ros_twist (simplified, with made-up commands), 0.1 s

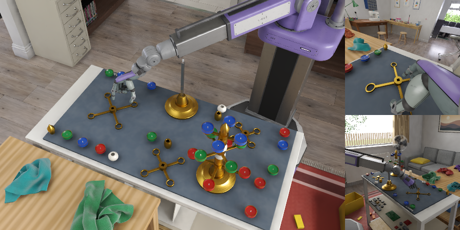R 699 -474 76, 47 18 -87, 31 -95 -3, 41, tips 15 6 122, 16 88 122, 6 36 87, -9 32 78, -18 32 70. Base. Camera 1454 261 1163, -55 -35 -76, -54 84 0

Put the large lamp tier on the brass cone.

twist: {linear: {x: 0.073, y: -0.082, z: -0.046}, angular: {x: -0.04, y: -0.02, z: -0.36}}
gripper: {position: 0.041}
thumb: {thumb_x: 0.000, thumb_y: 0.000, thumb_z: 0.000}
index: {index_x: 0.000, index_y: 0.000, index_z: 0.000}
middle: {middle_x: 0.000, middle_y: 0.000, middle_z: 0.000}
ring: {ring_x: 0.000, ring_y: 0.000, ring_z: 0.000}
little: {little_x: 0.000, little_y: 0.000, little_z: 0.000}
cmd_vel: {linear: {x: 0.000, y: 0.000}, angular: {z: 0.00}}
